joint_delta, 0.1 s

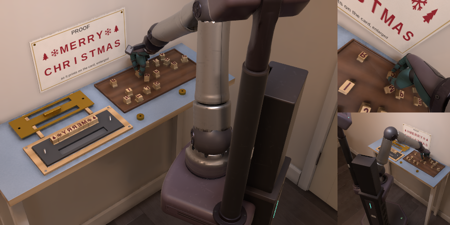R joints 58 21 20 110 4 14 -17, 457 -302 28, 0 0 -100, 88 -48 0, 4, tips 15 32 124, 16 60 125, 7 44 67, -9 40 58, -21 40 53. Torso joints 567. Base. Camera -205 874 1013, 31 -68 -66, -90 -43 2

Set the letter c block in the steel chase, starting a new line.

R503479503493505527502496t502515495i502486495m500500497r500501499l500501498 B500500500
